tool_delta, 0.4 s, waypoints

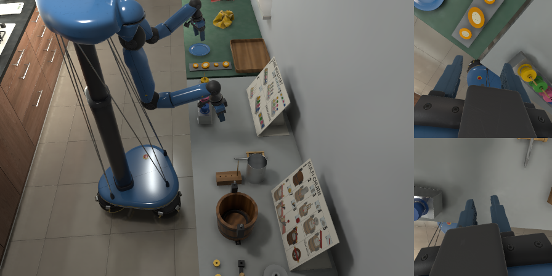R 76 1371 1360, 20 98 7, 32 0 -95, 26. L -46 1292 2009, 10 99 7, 54 0 -84, 63. Base. Camera 1587, 0 75 66, 100 0 0

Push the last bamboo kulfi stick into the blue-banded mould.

R499647499493501530500 L500500500 B500500500
